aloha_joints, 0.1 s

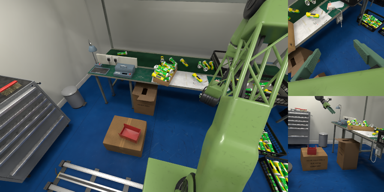R joints 9 38 145 -163 51 2, 700 -160 995, 66 -34 -66, -47 -88 -1, 104. Torso joints 725. Base. Camera 18 212 1646, 67 15 -73, 22 -98 0
[0.159, 0.671, 2.527, -2.839, 0.899, 0.038, 1.00, 0.725, 0.000, 0.000, 0.000]

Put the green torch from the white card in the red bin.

[0.161, 0.671, 2.526, -2.842, 0.898, 0.039, 1.00, 0.725, 0.000, -0.008, 0.004]
